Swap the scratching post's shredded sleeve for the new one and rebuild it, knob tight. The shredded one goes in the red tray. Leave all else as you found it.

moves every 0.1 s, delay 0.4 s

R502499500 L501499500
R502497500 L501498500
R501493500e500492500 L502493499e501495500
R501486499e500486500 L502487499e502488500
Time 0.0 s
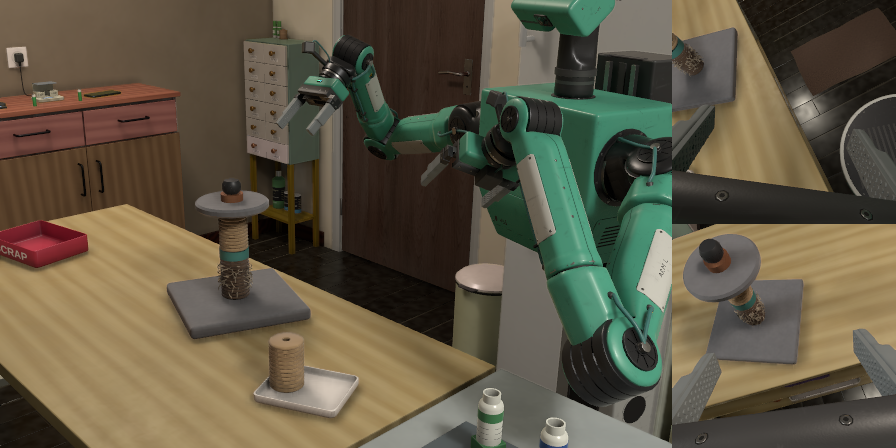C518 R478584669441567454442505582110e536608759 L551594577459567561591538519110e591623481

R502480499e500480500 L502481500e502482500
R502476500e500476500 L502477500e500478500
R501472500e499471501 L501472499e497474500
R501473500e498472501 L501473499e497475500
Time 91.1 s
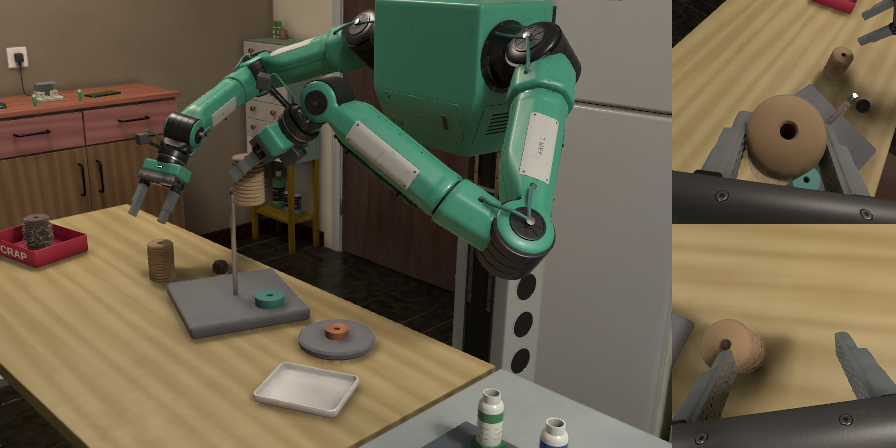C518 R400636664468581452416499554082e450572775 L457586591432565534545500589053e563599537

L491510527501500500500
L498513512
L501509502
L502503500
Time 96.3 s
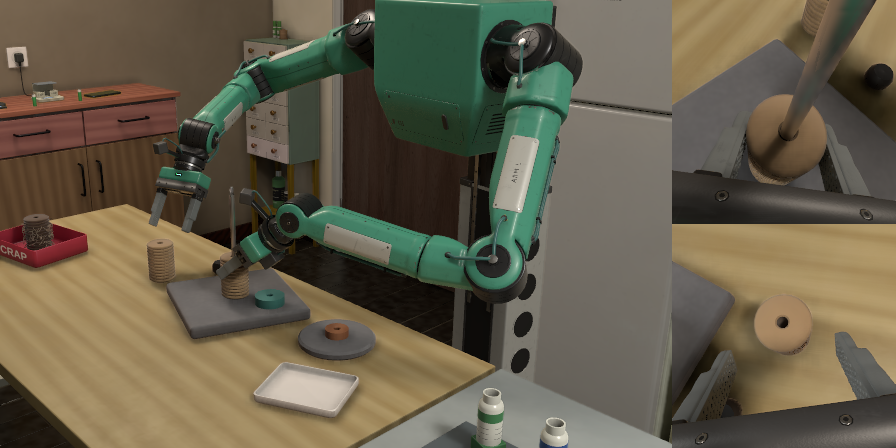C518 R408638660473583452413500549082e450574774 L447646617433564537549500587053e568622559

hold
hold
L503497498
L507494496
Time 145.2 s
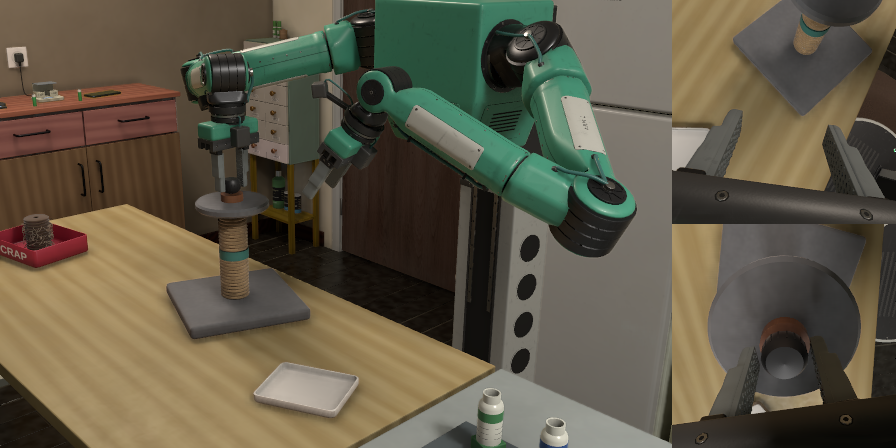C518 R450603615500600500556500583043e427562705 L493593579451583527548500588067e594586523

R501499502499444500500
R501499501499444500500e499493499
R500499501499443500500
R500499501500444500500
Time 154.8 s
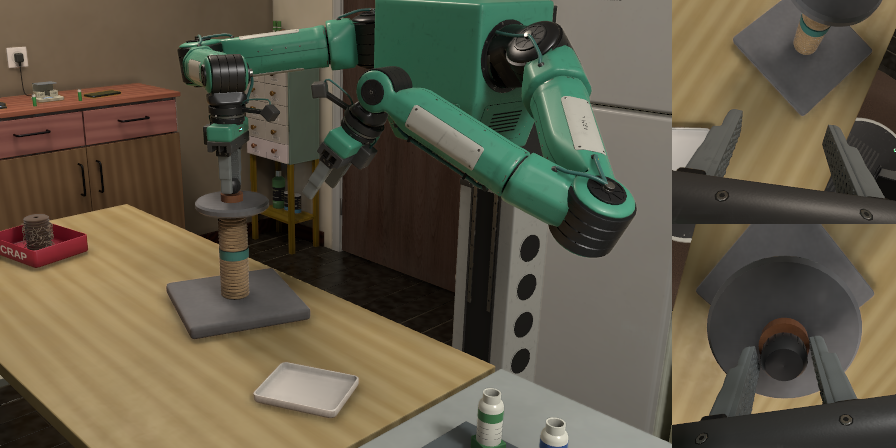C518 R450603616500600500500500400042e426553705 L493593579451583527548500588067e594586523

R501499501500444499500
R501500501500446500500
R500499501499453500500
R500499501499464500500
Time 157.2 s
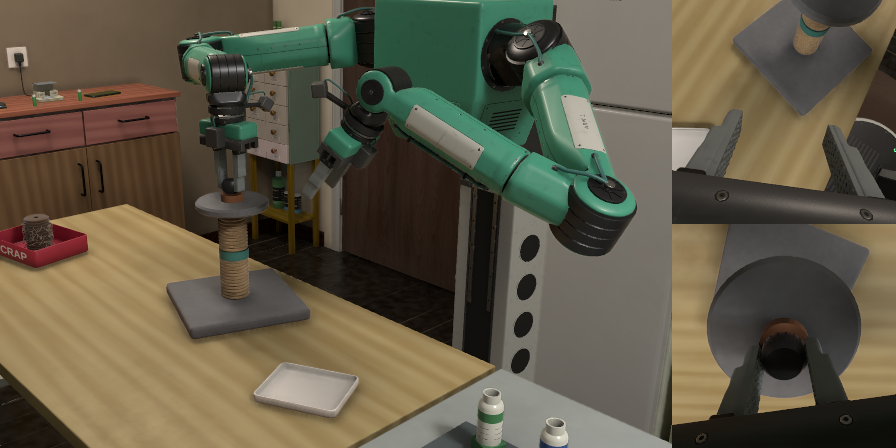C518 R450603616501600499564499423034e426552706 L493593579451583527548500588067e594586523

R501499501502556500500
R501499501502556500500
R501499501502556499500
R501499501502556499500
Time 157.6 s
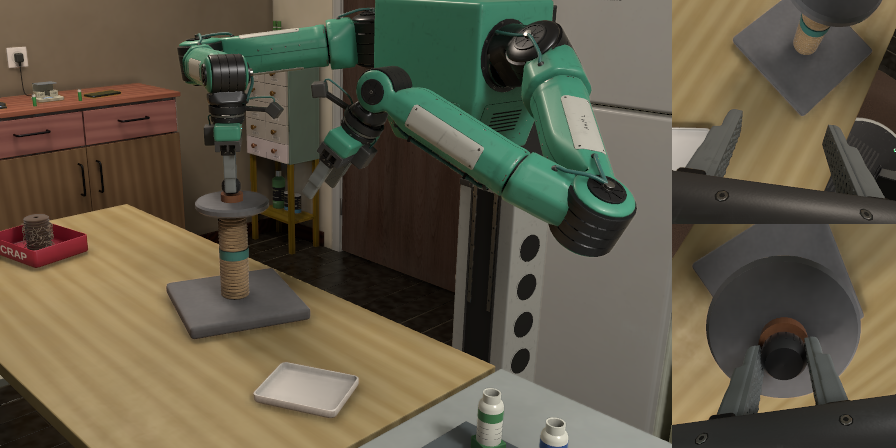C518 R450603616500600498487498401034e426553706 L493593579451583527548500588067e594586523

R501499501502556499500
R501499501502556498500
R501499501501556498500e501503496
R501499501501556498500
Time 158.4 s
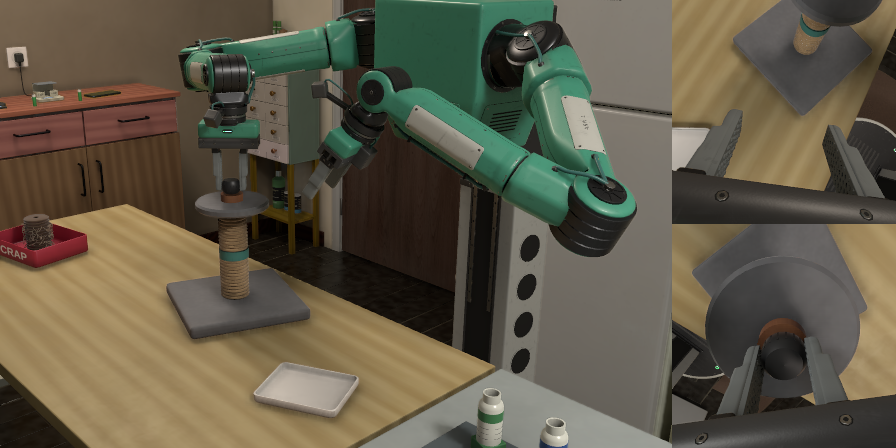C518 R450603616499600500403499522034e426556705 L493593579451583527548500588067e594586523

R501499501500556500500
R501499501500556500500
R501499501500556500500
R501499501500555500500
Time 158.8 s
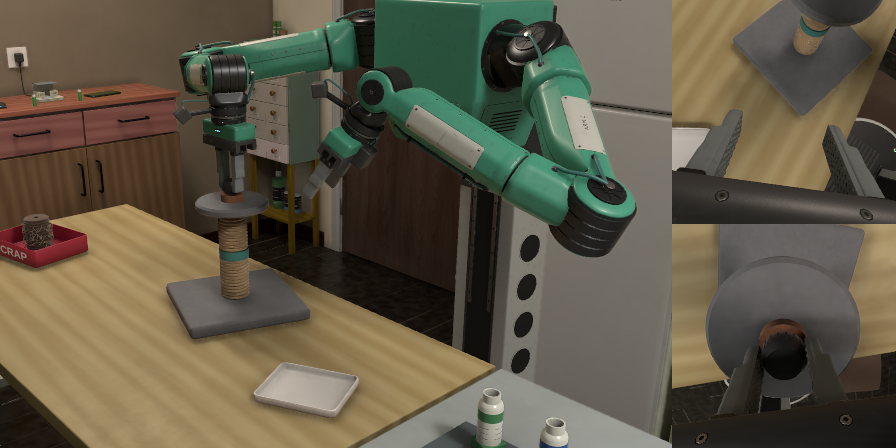C518 R450603616500600500451500587034e427559705 L493593579451583527548500588067e594586523

R501499501501556500500
R501499501501555500500e501503498
R501499501501547500500
R501499501501536500500
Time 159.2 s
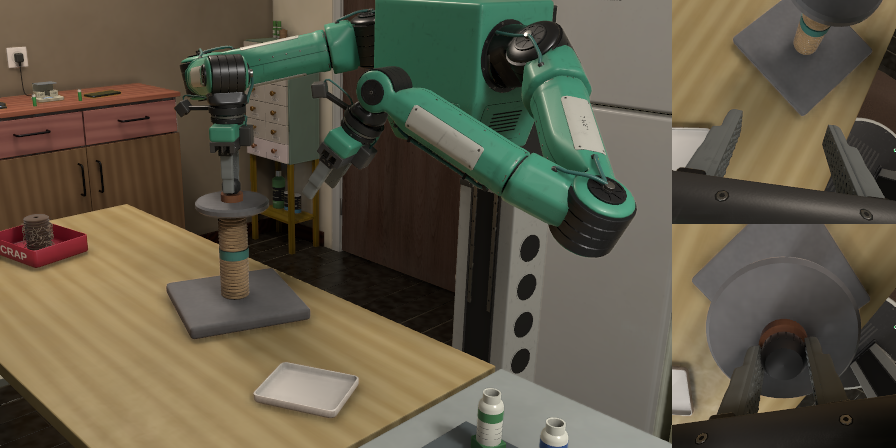C518 R450603616500600500531500595034e427562705 L493593579451583527548500588067e594586523

R501499501501520500500
R501499501501507500500
hold
hold
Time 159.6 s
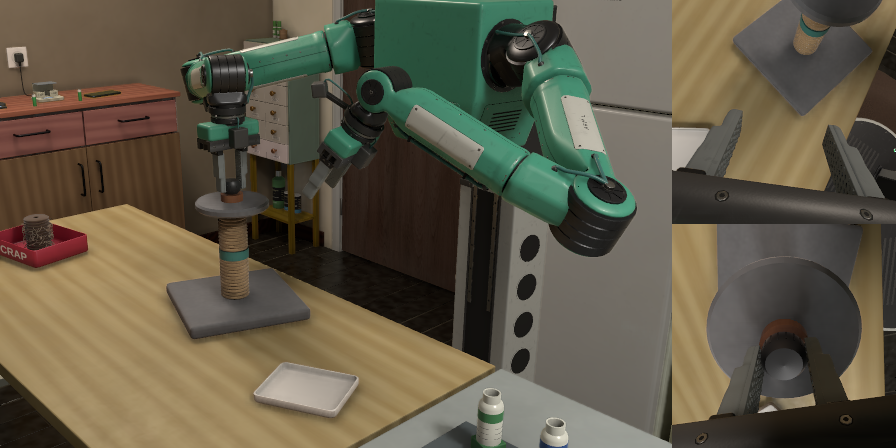C518 R450603616500600499585500553034e428564705 L493593579451583527548500588067e594586523

R501499501501500500510
R501499501501500500509
hold
hold
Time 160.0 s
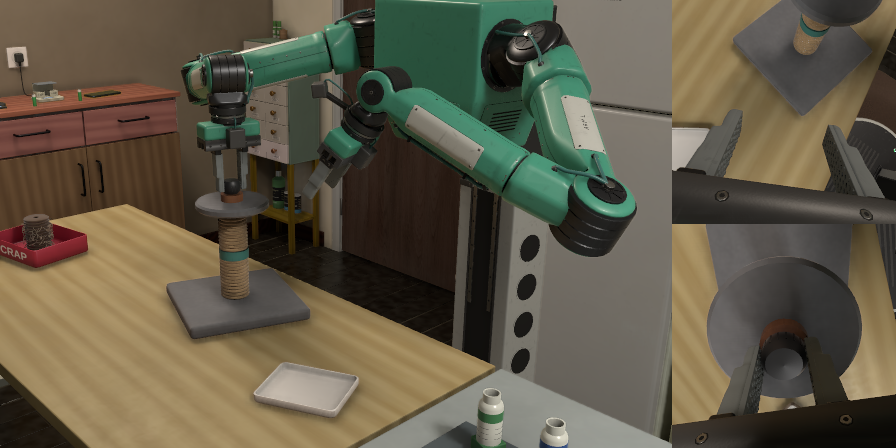C518 R450603616500600499588500548034e428564705 L493593579451583527548500588067e594586523

R500499501500498500500
R500499501500486500500
R500499501500472500500
R501499501500459500500
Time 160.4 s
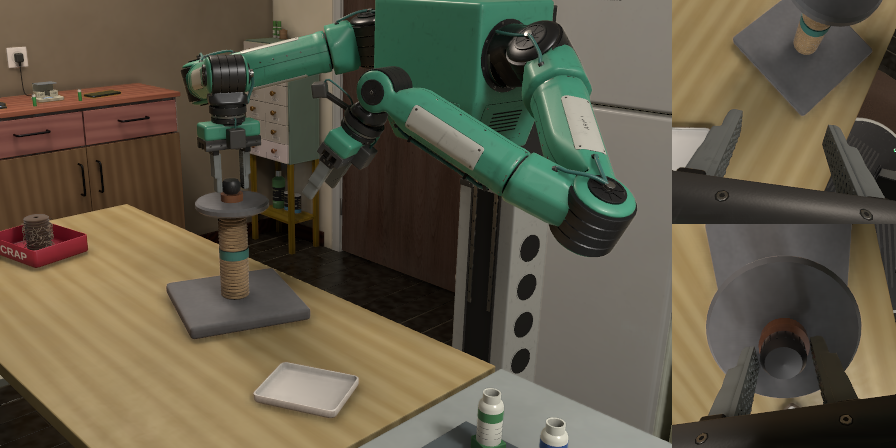C518 R450603616500600500588500548043e428564705 L493593579451583527548500588067e594586523

R501500501499449500500
R501500502499445499500
R500499502500445499500
R500499501500444500500
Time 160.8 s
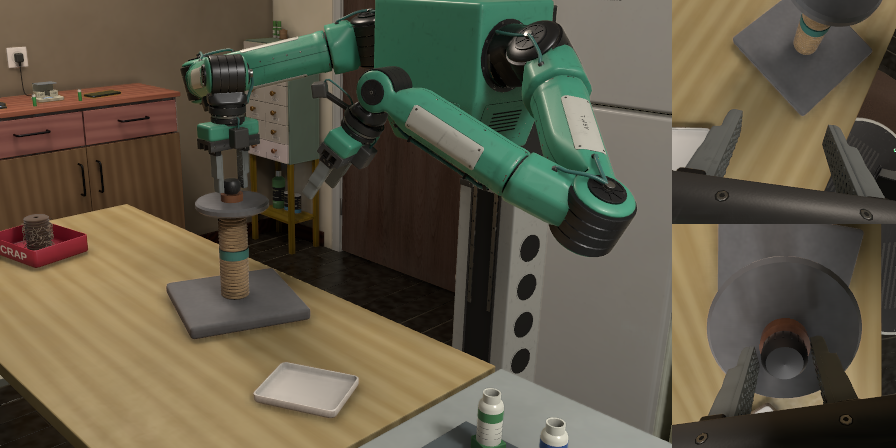C518 R450603615500600500564500577043e427562704 L493593579451583527548500588067e594586523

R501499501499444500500
R501499501499443500500
R501499501499444500500
R501499501499444499500
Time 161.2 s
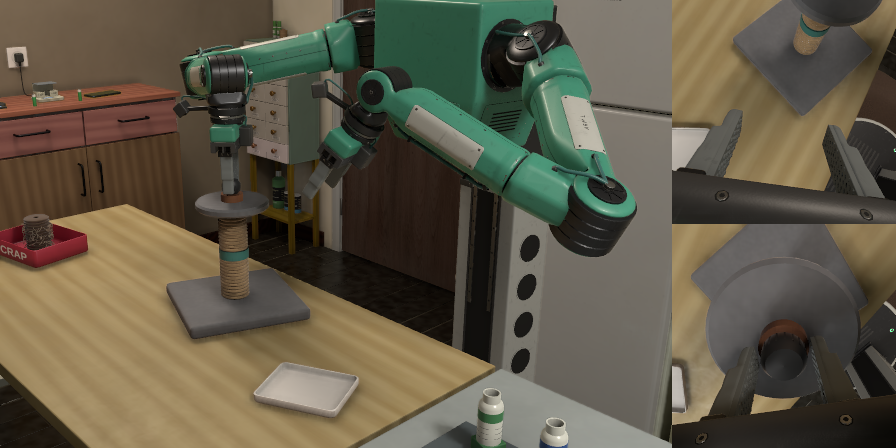C518 R450603616500600501488499599043e427560705 L493593579451583527548500588067e594586523

R500499501499445499500
R500499501499444500500
R501499501499444500500
R501499501500444500500
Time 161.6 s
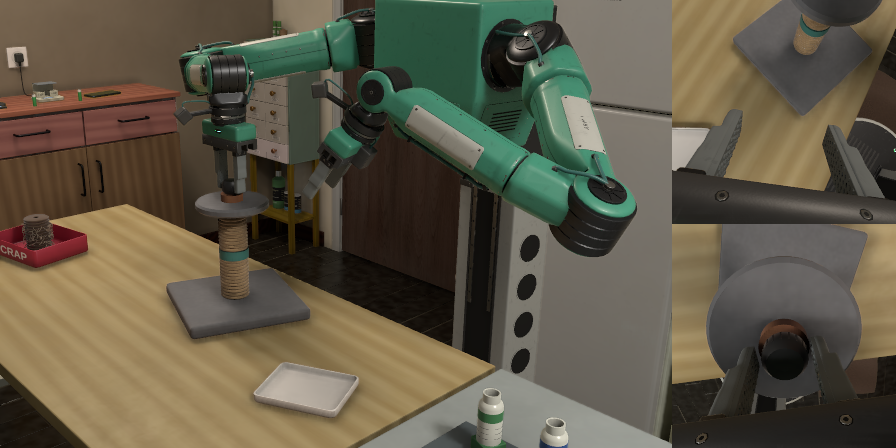C518 R450603616500600500418500557043e427558705 L493593579451583527548500588067e594586523

R500499501500445500500e499492498
R500499501499445500500
R500499501499444499500
R501500502500443499500
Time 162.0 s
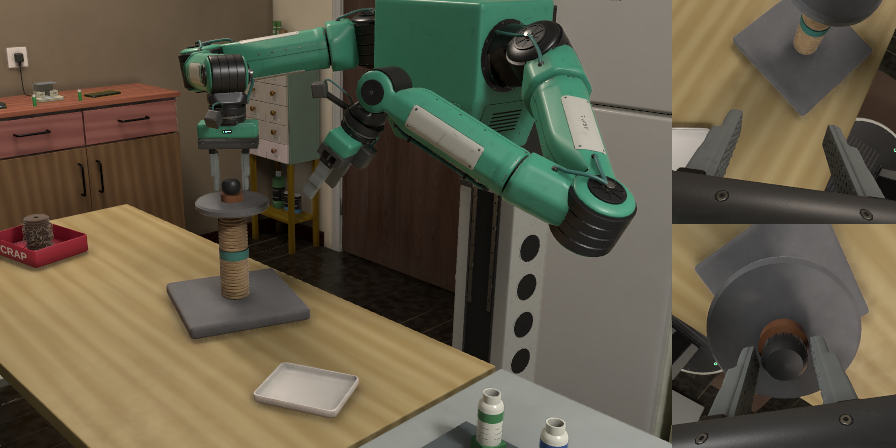C518 R450603616500600500403500477043e426556705 L493593579451583527548500588067e594586523

R501499501500444500500
R501499501499445500500
R501499501499444499500
R500499502500444499500
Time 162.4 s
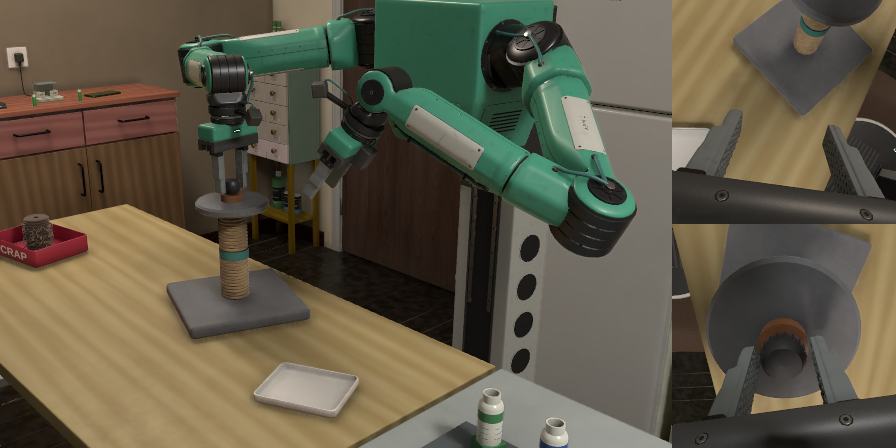C518 R450603616500600500451501413043e426554705 L493593579451583527548500588067e594586523

R500499501500444500500
R501499501499444500500
R501499501499445500500
R501499501499444500500
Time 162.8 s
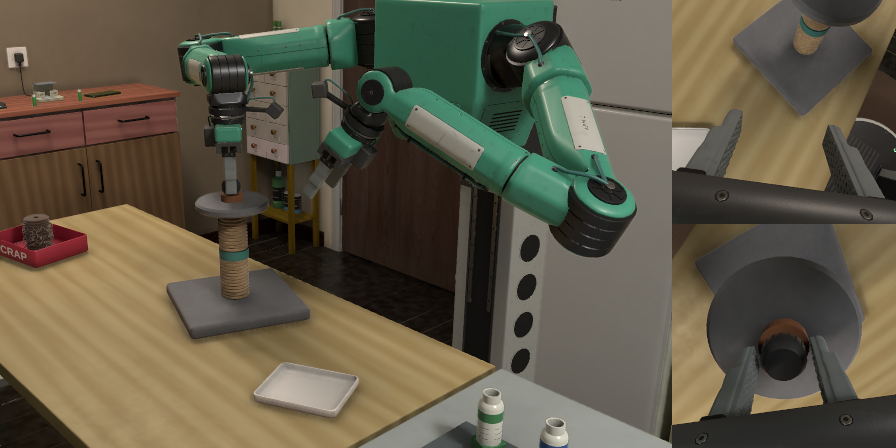C518 R450603616501600500531500405043e426552705 L493593579451583527548500588067e594586523

R501499501500445500500e499494500
R500499501500454500500
R500499501500464500500
R501500501500479499500
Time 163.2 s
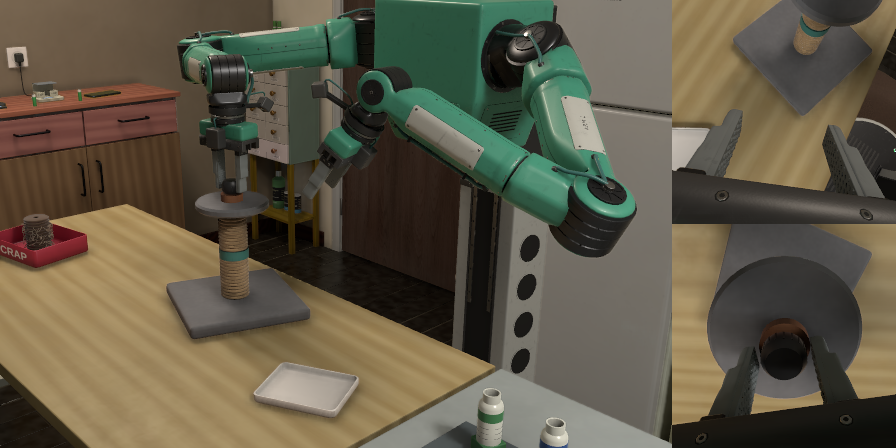C518 R450603616500600500591500459043e426551705 L493593579451583527548500588067e594586523

hold
hold
R501499501500500501494
hold
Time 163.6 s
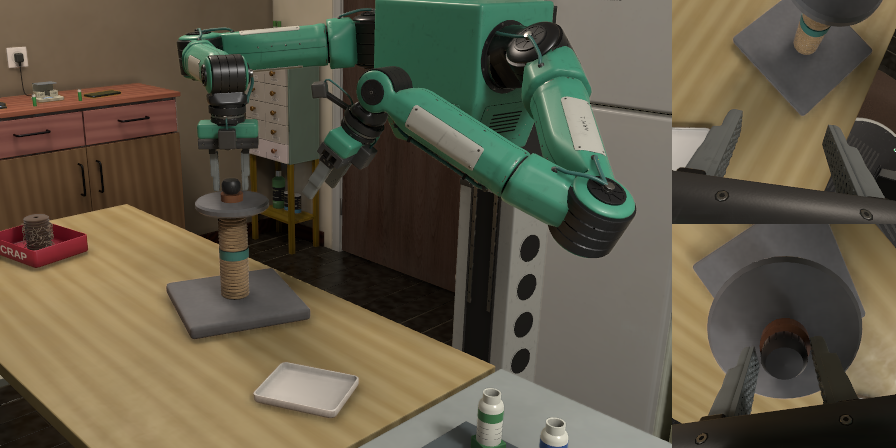C518 R450603616500600500599500511043e425550705 L493593579451583527548500588067e594586523

R500499501500500500494
hold
R501499501500501500494
hold
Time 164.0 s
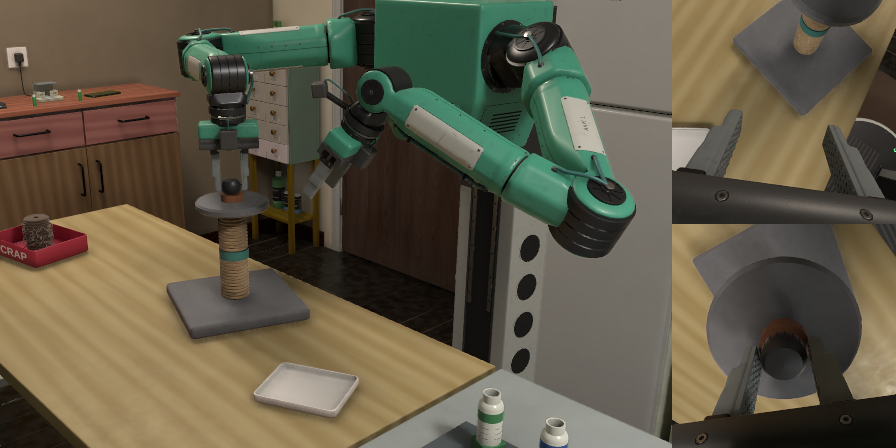C518 R450603616500600500599500512037e425550705 L493593579451583527548500588067e594586523

R500499501500500500494
hold
hold
R500499501500514500500
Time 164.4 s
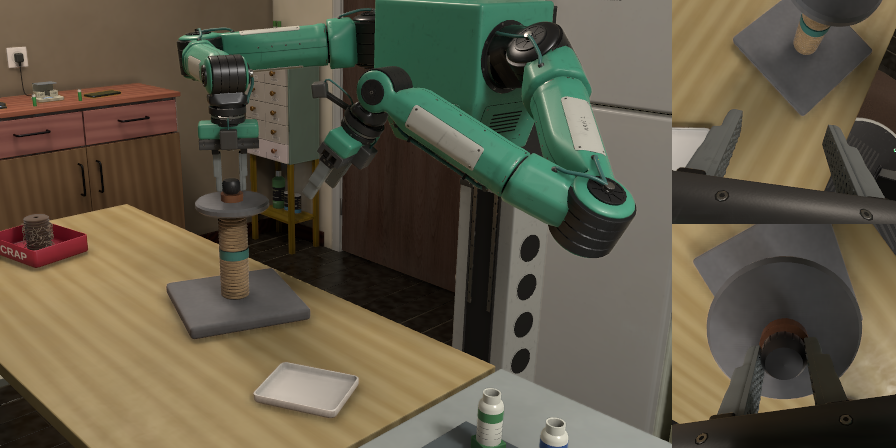C518 R450603616500600500599500512034e425550705 L493593579451583527548500588067e594586523

R500499501500529500500
R501499501500542500500
R501499501500550500500
R501499501500555501500
R501499501501556501500
R501499501501556501500
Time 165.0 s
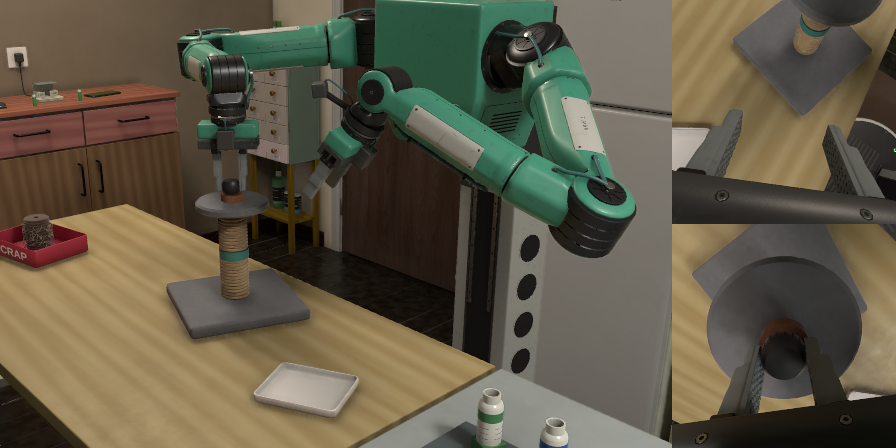C518 R450603615500600500599500484034e425551705 L493593579451583527548500588067e594586523

R501499501501556501500
R501499501501556500500
R501499501502555500500
R501499501502556500500e501501495
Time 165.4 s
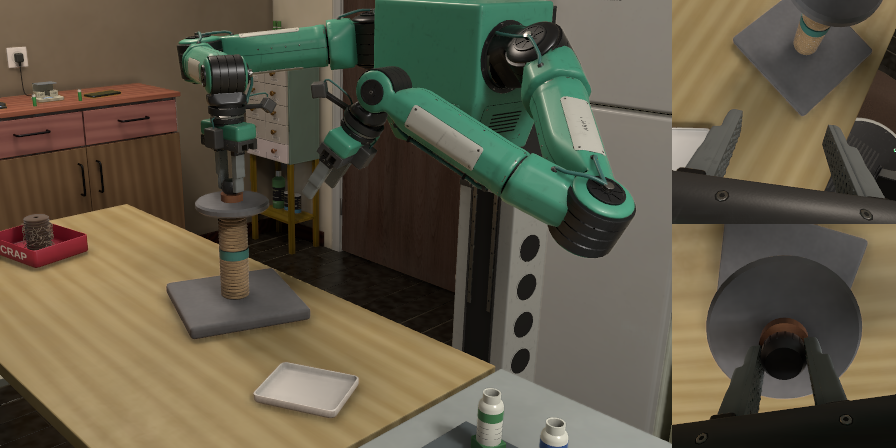C518 R450603616501600499556499417034e426552706 L493593579451583527548500588067e594586523

R501499501502555500500
R501499501500479500500
hold
hold
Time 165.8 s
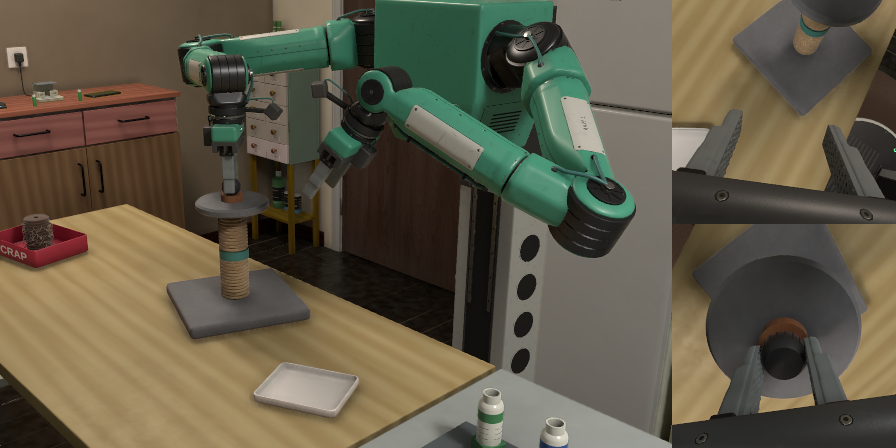C518 R450603616500600498478499402034e426554706 L493593579451583527548500588067e594586523

hold
hold
R501499501500505500500
R501499501500510500500
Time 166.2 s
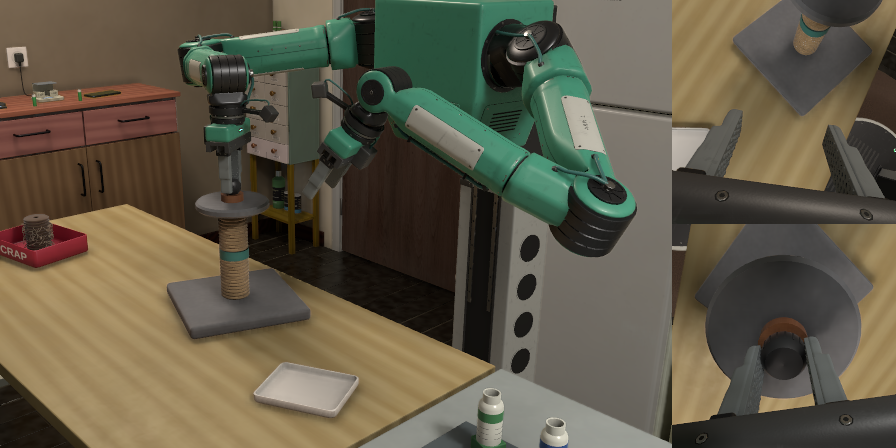C518 R450603616500600499484499401034e426553706 L493593579451583527548500588067e594586523

R500499501500515500500
R500499501500517500500
R500499501500514500500
R500499501500510500500
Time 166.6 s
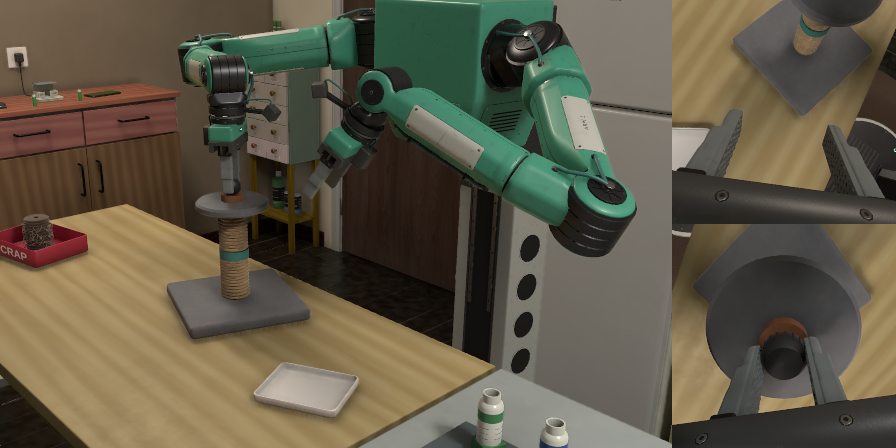C518 R450603616500600499482499402034e426553706 L493593579451583527548500588067e594586523

R500499501500498500500
hold
hold
hold
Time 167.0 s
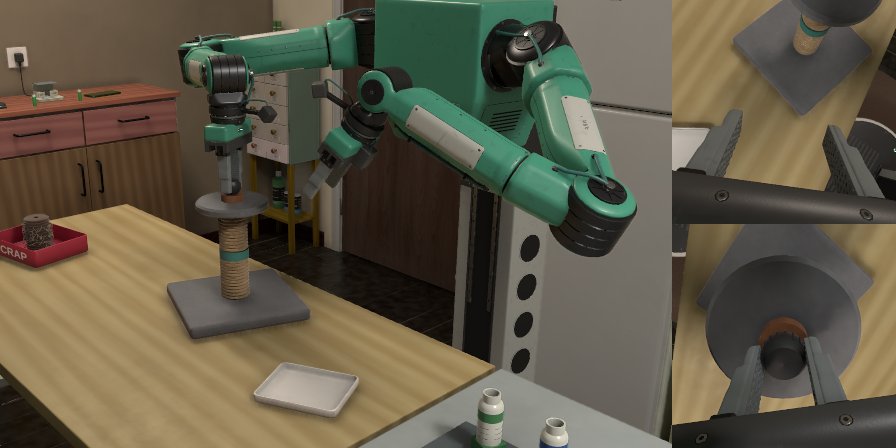C518 R450603616500600499465499406034e426554706 L493593579451583527548500588067e594586523

hold
R501499501500498500526
hold
hold
hold
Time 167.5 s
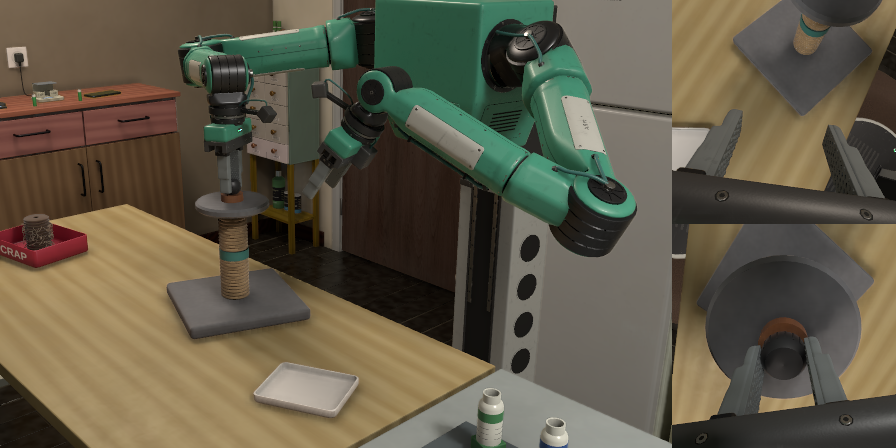C518 R450603616500600499466499406034e426554706 L493593579451583527548500588067e594586523

R501498501500500500500
R501491501500503500500
R501482502500505500500
R502472503500507500500
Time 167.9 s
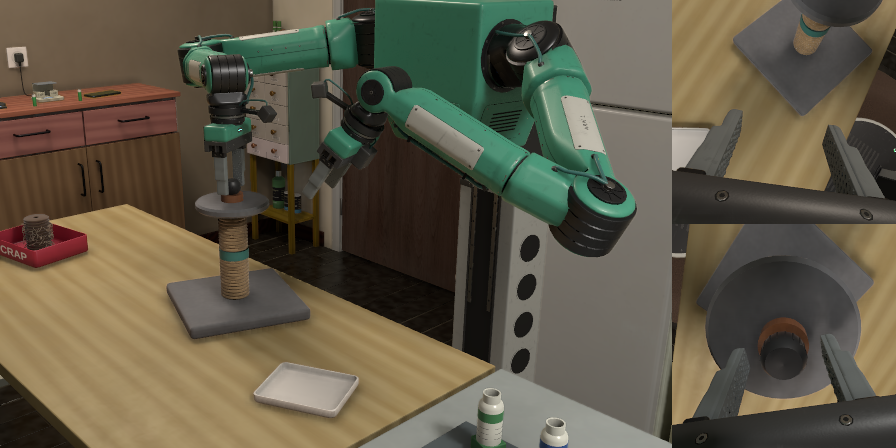C518 R450603616500600499467499406060e426554706 L493593579451583527548500588067e594586523

R504465506500509500512
R512467517500510500500
R520473528500511500519
R526482536500511500500
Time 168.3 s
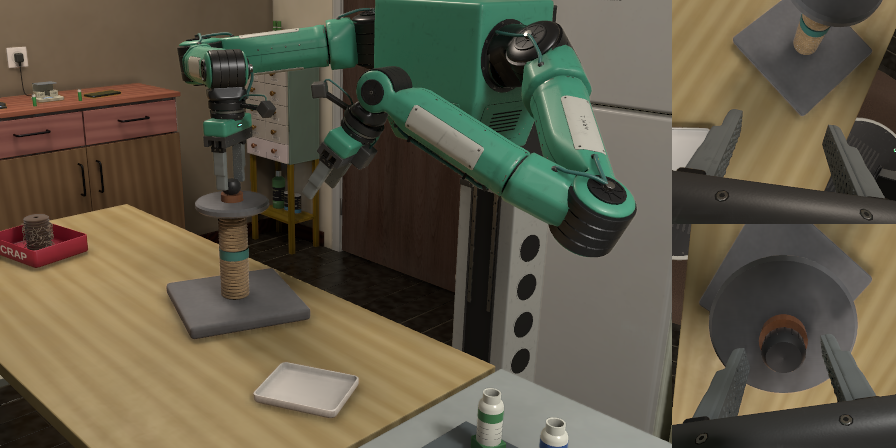C518 R450598616500600499462499407060e425551706 L493593579451583527548500588067e594586523

R528489540500511500511
R528493539500510500500
R525494535501510499504
R519495526501508499500
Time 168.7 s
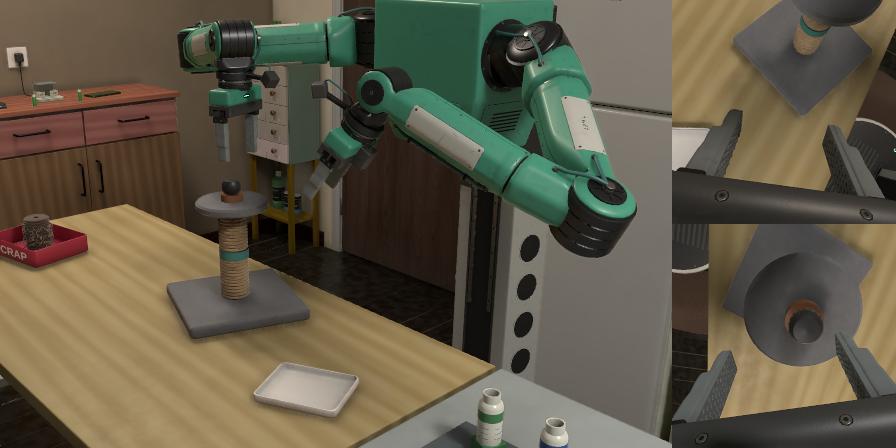C518 R456586624500600498448498414085e425546712 L493593579451583527548500588067e594586523

R513496517501506500500
R506498508500503500500
hold
hold
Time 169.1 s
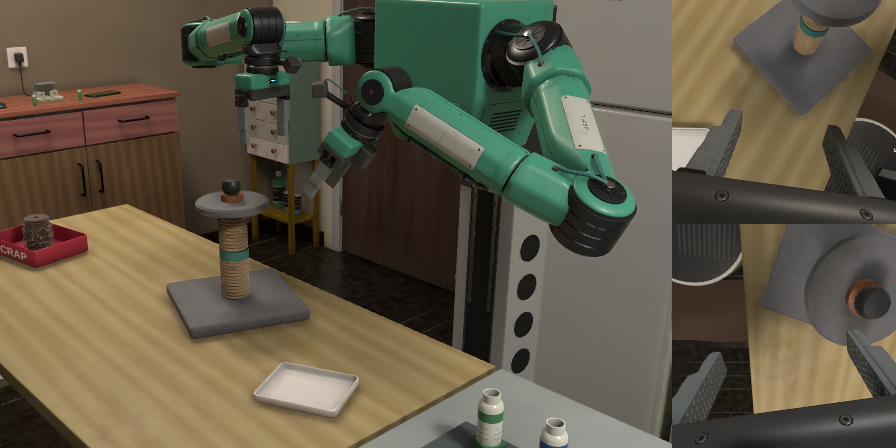C518 R467583639500600498436499423100e425545721 L493593579451583527548500588067e594586523

hold
hold
R502500501
hold
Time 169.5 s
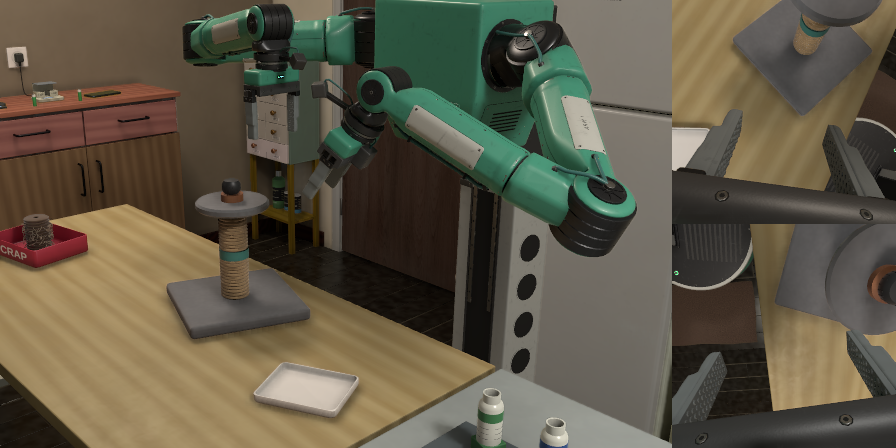C518 R469582642500600498433499425100e425544723 L493593579451583527548500588067e594586523

hold
R501499500
hold
hold
hold
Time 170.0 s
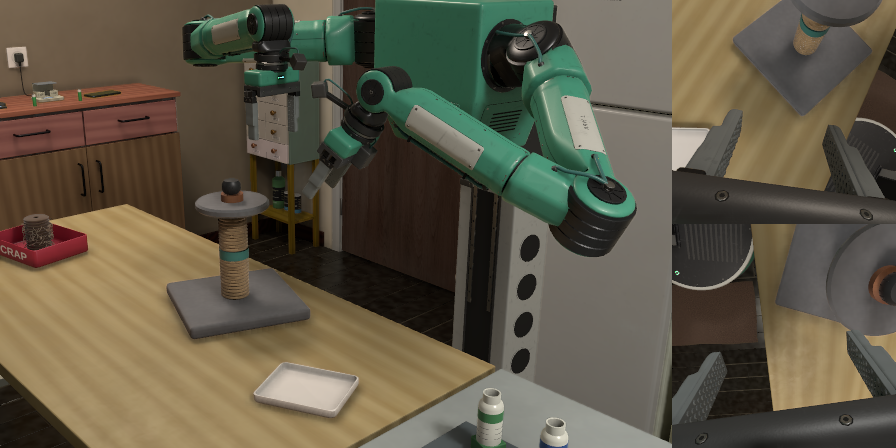C518 R469582642500600498433499425100e425545723 L493593579451583527548500588067e594586523

hold
hold
hold
hold
hold
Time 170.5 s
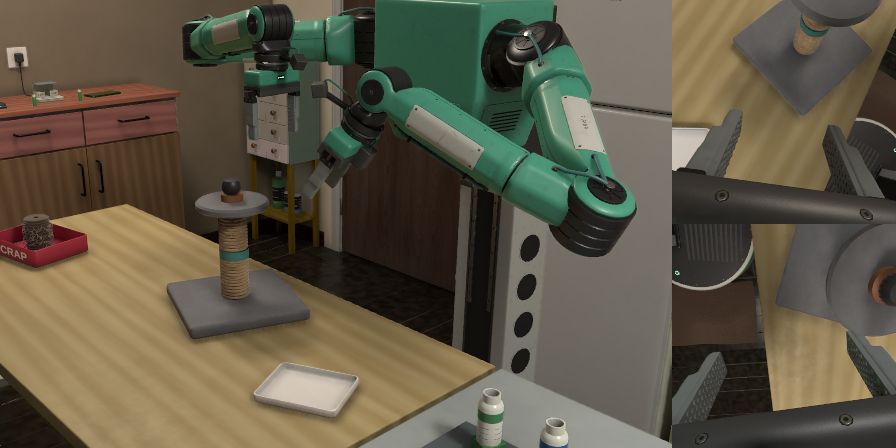C518 R469582642500600498433499425100e425545722 L493593579451583527548500588067e594586523

hold
hold
hold
hold
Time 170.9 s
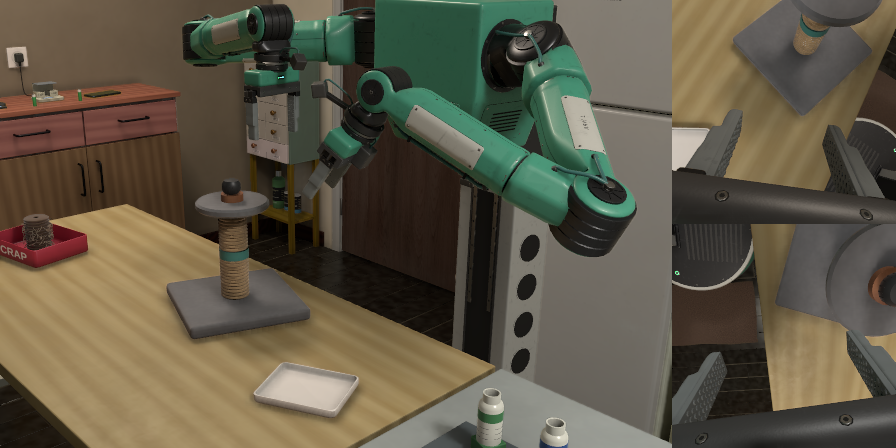C518 R469582642500600498433499425100e425545722 L493593579451583527548500588067e594586523

done
